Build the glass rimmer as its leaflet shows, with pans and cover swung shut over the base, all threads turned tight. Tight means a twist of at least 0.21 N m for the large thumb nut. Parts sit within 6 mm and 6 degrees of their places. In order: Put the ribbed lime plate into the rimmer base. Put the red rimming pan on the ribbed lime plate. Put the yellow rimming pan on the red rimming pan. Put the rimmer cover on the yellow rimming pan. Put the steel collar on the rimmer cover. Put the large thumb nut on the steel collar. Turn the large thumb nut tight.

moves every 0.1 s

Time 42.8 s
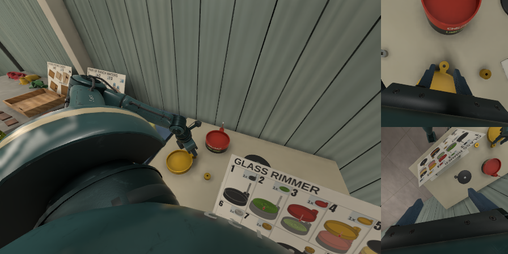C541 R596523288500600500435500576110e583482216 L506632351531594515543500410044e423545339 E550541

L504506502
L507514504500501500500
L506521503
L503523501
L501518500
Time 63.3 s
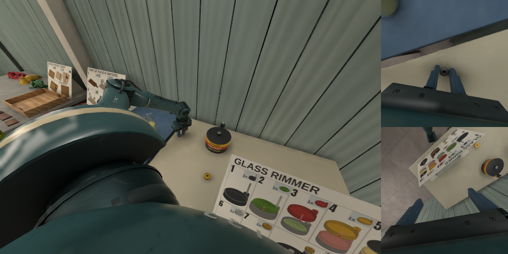C541 R596523288500600500435500576110e583482216 L487644393491599514583500555021e441551347 E550541

hold
hold
hold
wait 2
L500495500
L502488500
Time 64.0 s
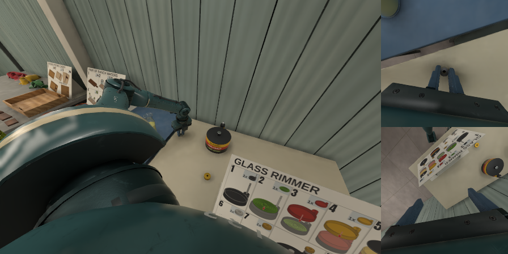C541 R596523288500600500435500576110e583482215 L488643393491599514583500555020e441551347 E550541

L507479500
L514471500
L527465499
L539463498
L547463496e526492509
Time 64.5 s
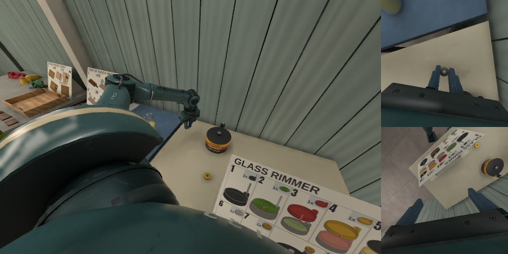C541 R596523288500600500435500576110e583482216 L501626392491599514584500555020e443548348 E550541

L550464495e533492510
L553469494e538493509
L555476494e545495508
L559484495
L561492497
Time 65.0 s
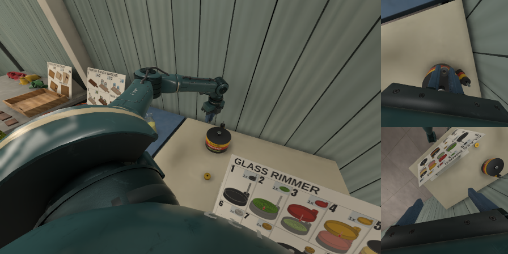C541 R596523288500600500435500576110e583482216 L531612389491599514584500555020e466544352 E550541

L559499498
L555502500
L540503501
L525504500
L511503501
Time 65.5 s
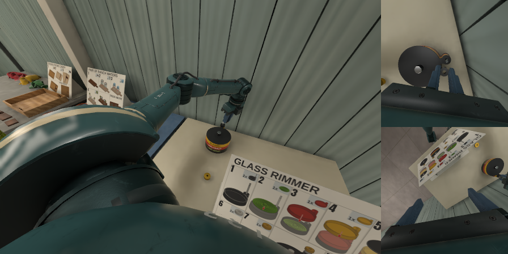C541 R596523288500600500435500576110e583482216 L554613389491599514584500555020e492547348 E550541

hold
hold
hold
L495502506
L491505512
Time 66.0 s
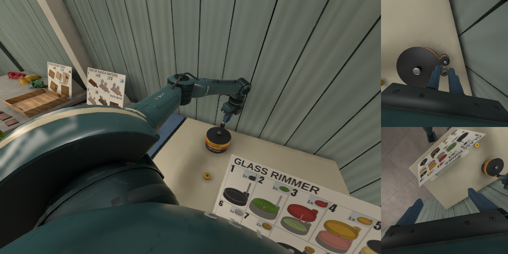C541 R596523288500600500435500576110e583482216 L552614391491599514584500555020e492548348 E550541

L492505512
L495503508
L497503504
L499504501
L500506500
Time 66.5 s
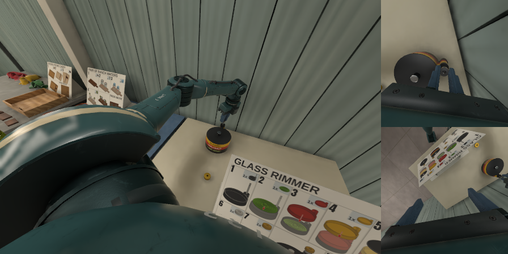C541 R596523288500600500435500576110e583482216 L551616394491599514584500555020e492549348 E550541

L500507500
L500505500
hold
hold
L500505500
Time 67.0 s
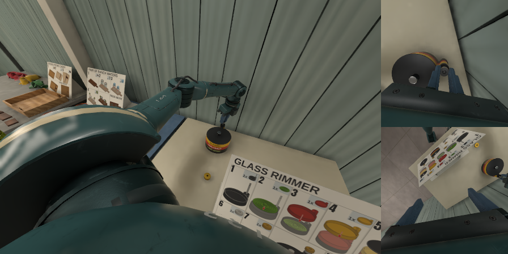C541 R596523288500600500435500576110e583482216 L551618394491599514584500555020e492550348 E550541

L500511500
L500511500
L500507500500500500515
hold
hold
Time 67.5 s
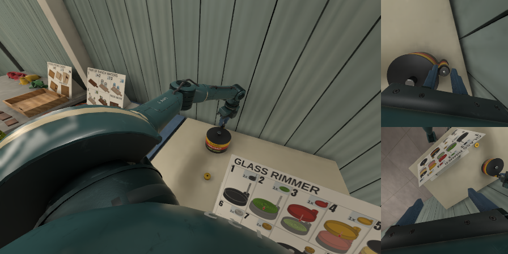C541 R596523288500600500435500576110e583482216 L551622394491599514584500555035e493552347 E550541

L500500500
hold
hold
L500492500e498492501
L500483499500499500512
L499478496500497500500
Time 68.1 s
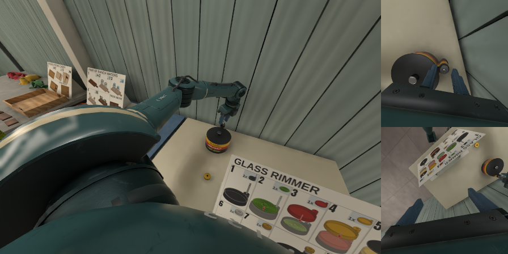C541 R596523288500600500435500576110e583482216 L551617393491599514583500556040e492550348 E550541

L497477489500494500500
L493480475499488499500
L489486459498481498500
L486492449498475498500
L484498444498470498500e471495505
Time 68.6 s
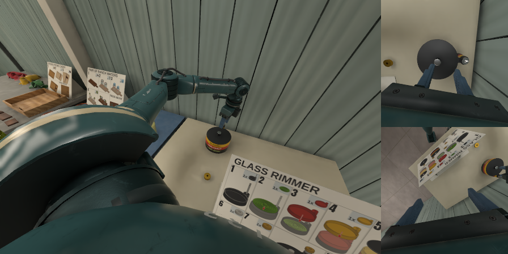C541 R596523288500600500435500576110e583482216 L545609374490599509560499580047e480545352 E550541

Re500500500 L482504443498466497500
L480510443498464497500
L479517446499462496500
L478525449499461496500
L478529452499462495500
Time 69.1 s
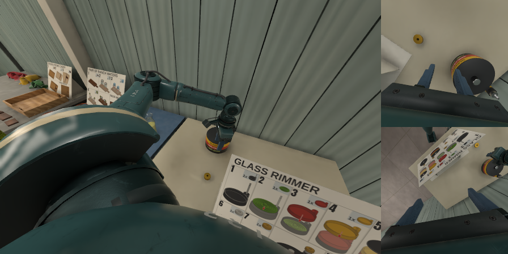C541 R596523288500600500435500576110e583482216 L533618345494600501495499600047e465546352 E550541

L478532453500463496500
L479532455501465496500
L482528460501469497500
L487522469500477498500
L492514481500486498500
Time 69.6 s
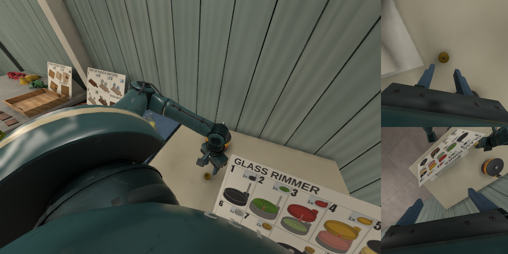C541 R596523288500600500435500576110e583482216 L524632324500600500444500583047e458554351 E550541

L496507492500494499500
hold
hold
hold
L497506498500499500500
L495513495
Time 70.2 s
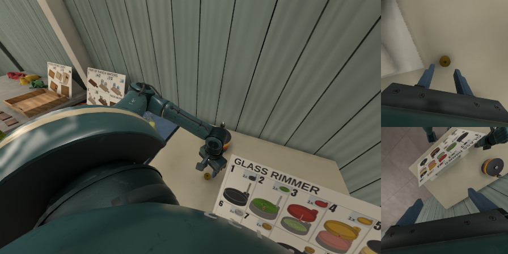C541 R596523288500600500435500576110e583482216 L523634323500600500441500581047e457556350 E550541

L495521496500499500500
L497524498
L499518499
L500511500
L500506500
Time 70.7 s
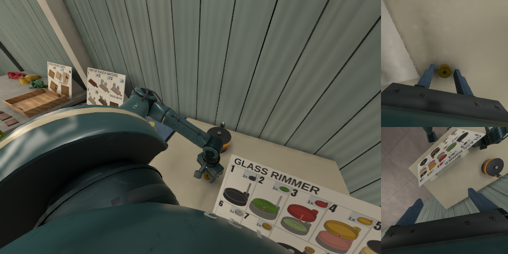C541 R596523288500600500435500576110e583482216 L521644322500600500440500580047e458560350 E550541

L500502500
hold
L500499500500500500460
L500500500500500500460
L500500500500500500460
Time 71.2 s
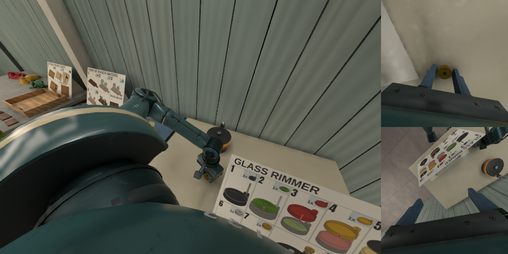C541 R596523288500600500435500576110e583482216 L521644322500600500440500580035e458560350 E550541

L500500500500500500465
hold
hold
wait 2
L500494500
L500487502500498500500
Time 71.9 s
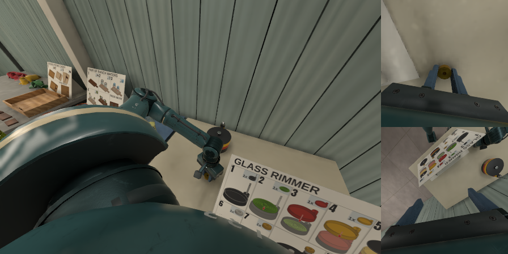C541 R596523288500600500435500576110e583482215 L521643322500600500440500580031e458560350 E550541

L501478508500490500500e495488502
L503470516500482500500e492484502
L505466529501472500500e490484501
L506466539501464500500
L508469542500461500500
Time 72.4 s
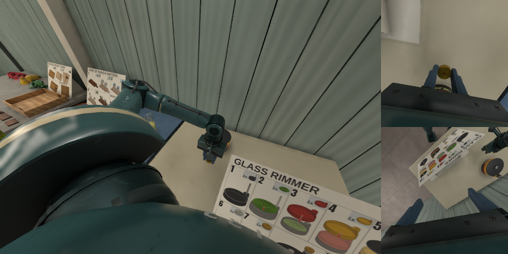C541 R596523288500600500435500576110e583483215 L524626336500600500409500542030e453553350 E550541

L509473541500460500500
L510476541501459500500
L512480540501459500500
L513484540501459500500e513494503
L514487539501459500500e515495503
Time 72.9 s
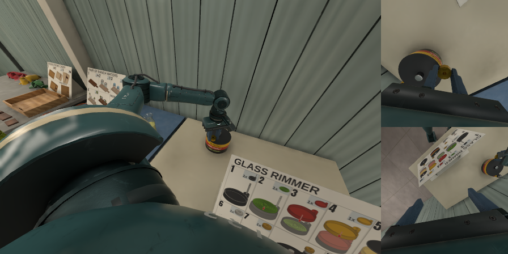C541 R596523288500600500435500576110e583482215 L530615358500600500406500466030e456549351 E550541

L515489539501459500500e519496503
L517492541501459500500
L517495541501460500500
L517498542501460500500
L518500543502461500500
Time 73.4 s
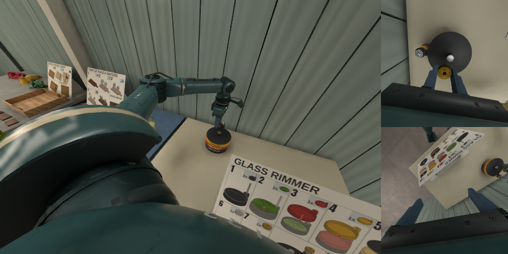C541 R596523288500600500435500576110e583482215 L540611381500600499457499410030e469549352 E550541

L518503541502464500500
L514504531502473500500
L508505520502483500500
L504503511501492500500
hold
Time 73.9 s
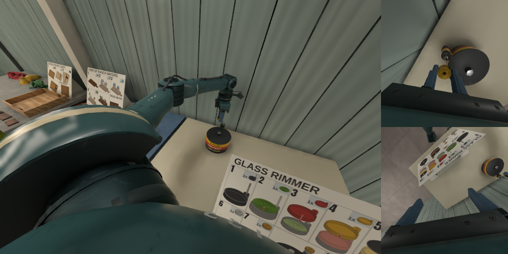C541 R596523288500600500435500576110e583482215 L546613393500600500493500400030e485551350 E550541

hold
hold
L508502500
L515504499
L515504498
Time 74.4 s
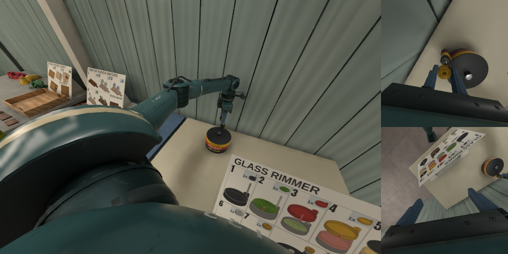C541 R596523288500600500435500576110e583482215 L550614393500600500493500400030e489551349 E550541

L510503500
L505503500
L501504500
L500506500
L500508500
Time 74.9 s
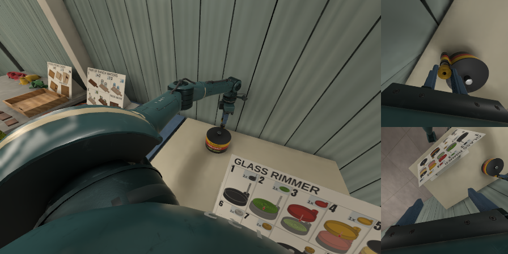C541 R596523288500600500435500576110e583482216 L551617393500600500493500400030e493553347 E550541

L500508500
L500506500
L500503500
hold
hold
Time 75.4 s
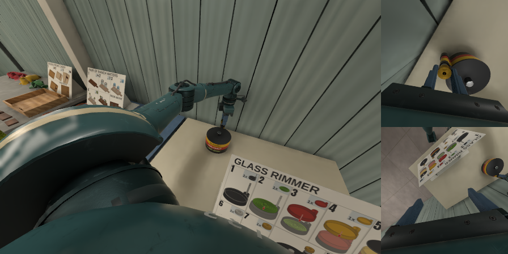C541 R596523288500600500435500576110e583482216 L552619393500600500493500400031e493554347 E550541

L500501500500524500500
L500500500500548500500e498497502
L500499500499556500500
L500499500499556500500
L500499500498557500500
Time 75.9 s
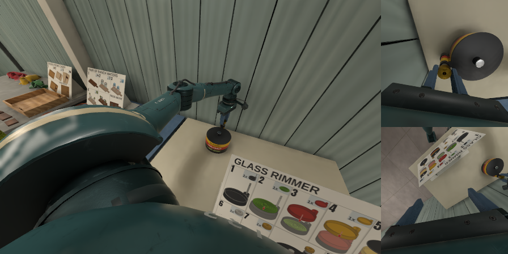C541 R596523288500600500435500576110e583483216 L551619393500600501418501443031e492553348 E550541

L500499500498558500500
L500499501498557501500e502497498
L500499501499557501500
L500499501499557501500
L501499501499557501500
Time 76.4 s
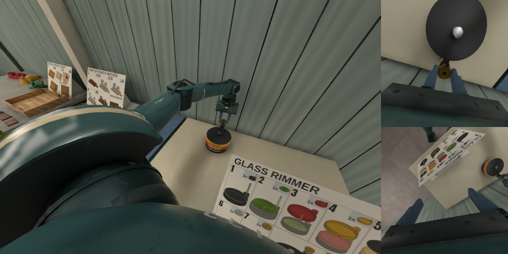C541 R596523288500600500435500576110e584482216 L551619393501600500411501545031e492553348 E550541

L501499501499558501500e504497499
L501499501499557501500
L501499501499557500500
L501499500499557500500
L501499500499557500500
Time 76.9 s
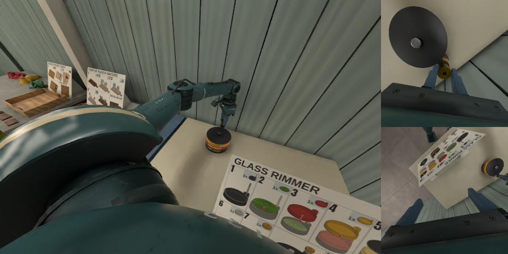C541 R596523288500600500435500576110e583482216 L551619393500600500498500600031e492553348 E550541

L501499500499558500500e502497500
L501499500498557500500
L501499500498557501500
L501499500498558501500
L501500500498554501510
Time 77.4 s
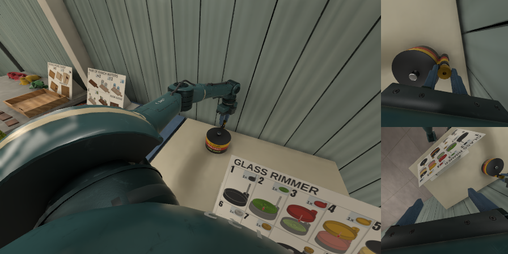C541 R596524288500600500435500576110e584483215 L551620393500600500587499549031e492554347 E550541

L501500500499533500500
L501500500499511500500
hold
L500499499500496501500
L499499499500476501500e501496501
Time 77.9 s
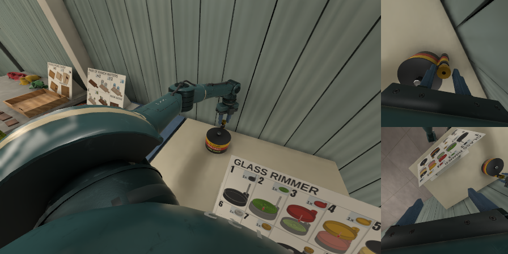C541 R596524288500600500435500576110e584482215 L552619393500600500593500538041e493554347 E550541

L500500500501455500500
L499500501501445500500
L500500500501443500500
L500500500501443500500
L500500499501443500500
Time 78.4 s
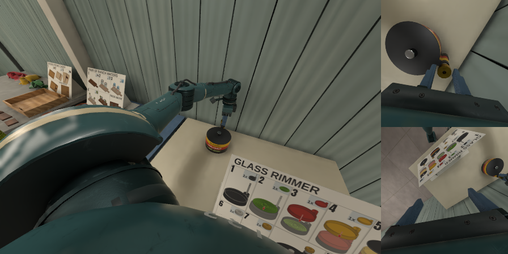C541 R596523288500600500435500576110e583482216 L552619393500600500514500599041e493553347 E550541

L499500500501443500500e497498500
L499501500501444500500
L500500500501443500500
L501500500501442500500
L500500500501443500500e500498500
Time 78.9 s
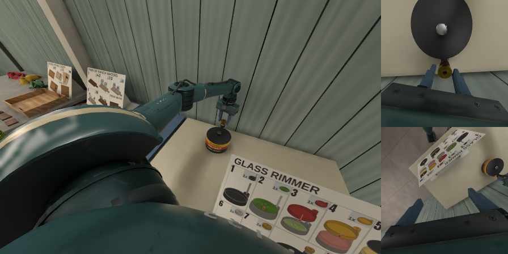C541 R596523288500600500435500576110e583482216 L552619393500600500419500559041e493553347 E550541

L500500500501443500500
L500500500501443500500
L500500500501443500500
L500500500502443500500
L500500500502443500500e497498500
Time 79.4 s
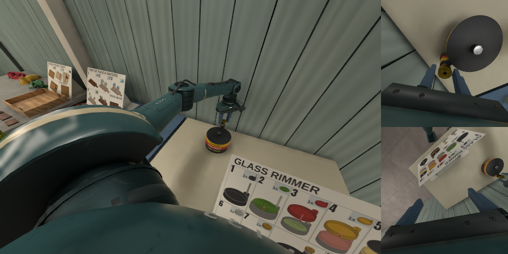C541 R596523288500600500435500576110e583482216 L551619393499600500410500457041e493554347 E550541

L500500500501443499500
L500500500501443499500
L500501500501443500500
L500500500501446500460e500498500
L500499500501466500500
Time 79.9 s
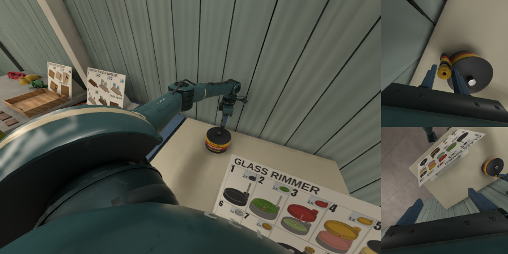C541 R596523288500600500435500576110e583482216 L551619393500600500489500401033e493553347 E550541

hold
L500500500
L500500500500500500500
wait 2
L500500500499524500500
L500500500499548500500
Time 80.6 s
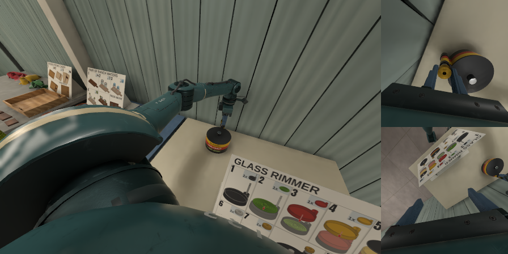C541 R596523288500600500435500576110e583482216 L551619393500600500469500405031e493553347 E550541

L500500500499556500500
L500500500498557500500
L500500500498557501500e502497499
L500500500498556501500
L500500500498556501500
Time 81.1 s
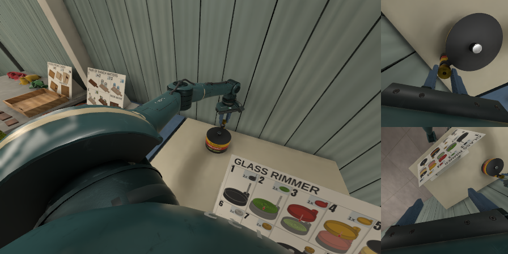C541 R596523288500600500435500576110e584482216 L551619393501600501402501482031e492553348 E550541

L500500500498557501500
L500500501499558501500
L501500501499556501500e502497498
L501500501499556501500
L501500500499557501500
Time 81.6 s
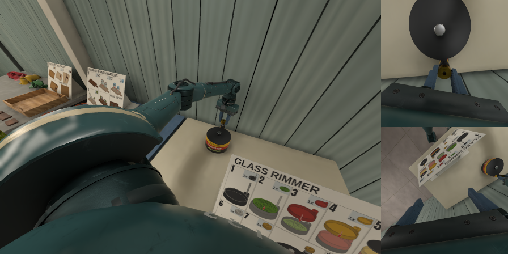C541 R596523288500600500435500576110e584482216 L551619393500600500438500578031e492553348 E550541

L501500500499558501500
L501500500499557500500
L501500500499558500500e501498500
L501500500499557500500
L501500500498557500500
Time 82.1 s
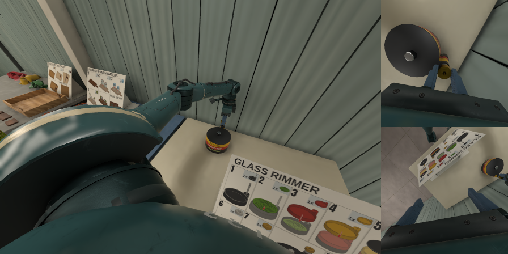C541 R596523288500600500435500576110e583482216 L551619393500600501539499592031e492553348 E550541

L501500500498557501500
L501500500498557501500
L501500500498554500510e504497500
L501500500499534500500
L500500500499511501500
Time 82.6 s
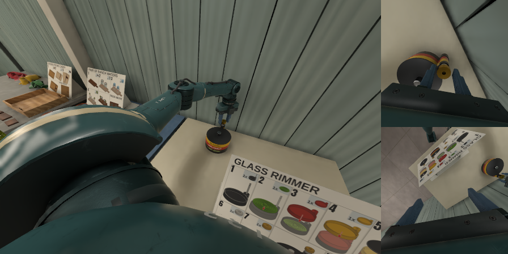C541 R596523288500600500435500576110e583482215 L551619393500600500595499532041e492553348 E550541

L500500499
L500500499500496500500
L500500500500476500500
L499500500501454500500
L500500500501445500500
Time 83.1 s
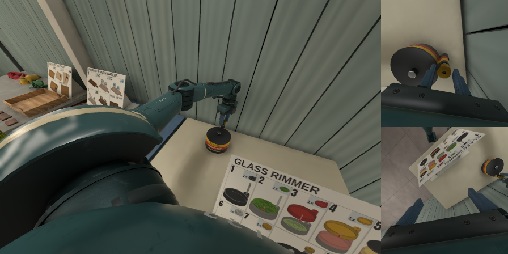C541 R596523288500600500435500576110e583482216 L551619393500600500570500571041e493553347 E550541

L499500500501443500500
L500500500501443500500e500498500
L500500500501443500500
L501500500501444500500
L500500500501443500500
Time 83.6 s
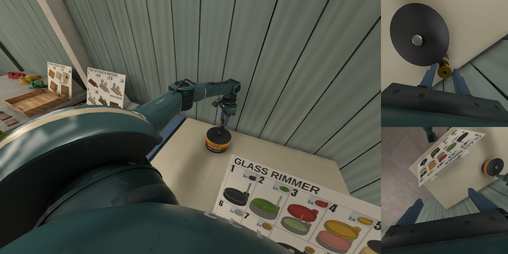C541 R596523288500600500435500576110e583482216 L552619393500600500471500596041e493553347 E550541

L500500500501443500500
L499500500501442500500e499499500
L500500500501442500500
L500500500501443500500
L500501500501444500500e500498500
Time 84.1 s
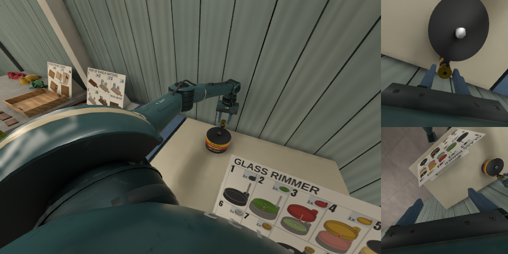C541 R596523288500600500435500576110e583482216 L551619393500600500402500519041e493554347 E550541

L500500500502443500500
L500499500502443500500
L500500500501443499500
L500500500501443499500
L500500500501443500500e501498500
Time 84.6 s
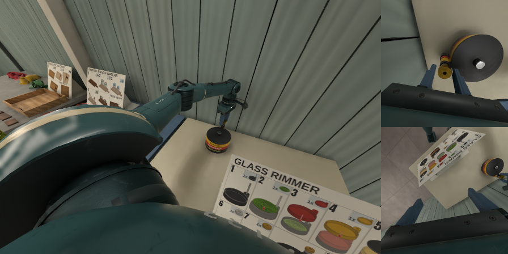C541 R596523288500600500435500576110e583482216 L551619393500600500436500423041e492554347 E550541

L500500500501444500500
L500499500501446500460
L499501500500467500500
L500501500500488500500
hold
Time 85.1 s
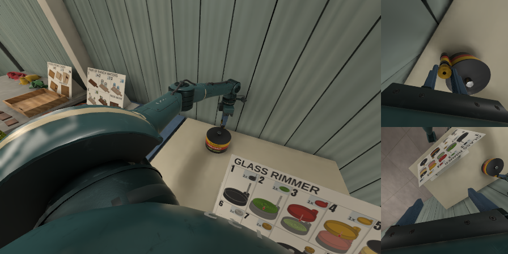C541 R596523288500600500435500576110e583482216 L551619393500600500494500400031e493553347 E550541

hold
hold
L500500500500525500500
L500500500500549500500
L500500500499557500500e501498501
L500500500499557500500
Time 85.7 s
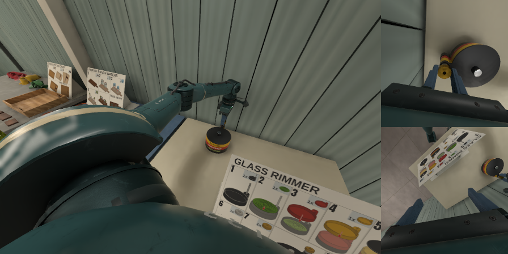C541 R596523288500600500435500576110e583482216 L551619393500600500441500420031e492553347 E550541

L500500500499557500500
L500500500498558501500
L500500500498558501500
L500500500498557501500e503497499
L500500500498557501500
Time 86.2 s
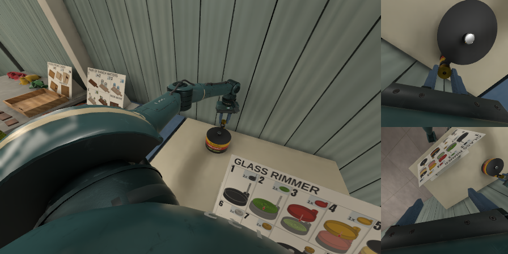C541 R596523288500600500435500576110e583483216 L551619393501600500401501514031e492553348 E550541

L500500500499558501500
L501500500499557501500
L501500500499557501500
L501500500499557500500e502498500
L501500500499557500500
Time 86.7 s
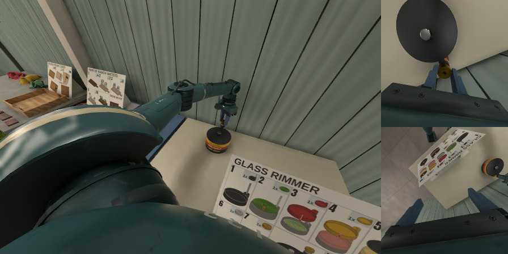C541 R596523288500600500435500576110e584482216 L551619393500600500467500594031e492553348 E550541

L501500500499557500500
L501500500498557501500
L501500500498558501500
L501500500498557500500e501499499
L500500500498558500500
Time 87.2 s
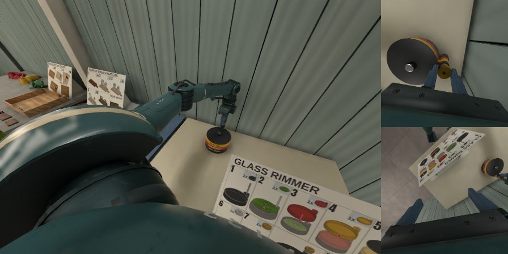C541 R596523288500600500435500576110e584483216 L551619393500600500568500573031e493553348 E550541

L500500500498553500510
L501500500499533501500
L501500500499512501500
hold
L499500500500496500500
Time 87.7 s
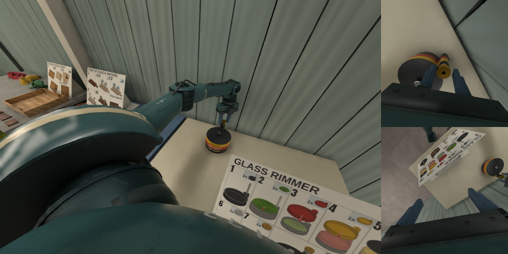C541 R596523288500600500435500576110e583482216 L552619393500600500595500530041e493554347 E550541

L499500500501476500500e498497501
L499500500501454500500
L500500500501444500500
L500501500501443500500
L500500500501443500500e498498499
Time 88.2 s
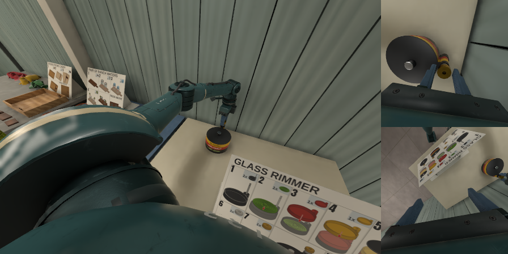C541 R596523288500600500435500576110e583483216 L551619393500600500545500589041e493554347 E550541

L500500500501444500500
L500499500501443499500
L500500499501442500500
L500500500501442500500
L501500500501443500500e500498499
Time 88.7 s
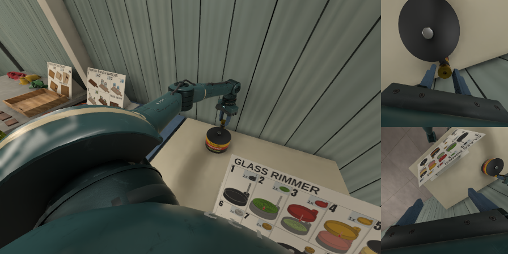C541 R596523288500600500435500576110e583482216 L552619393500600500443500582041e493554347 E550541

L500500500501443500500
L500500500501443500500
L500501500501444500500
L500500500501442500500e500498500
L500500500501443500500
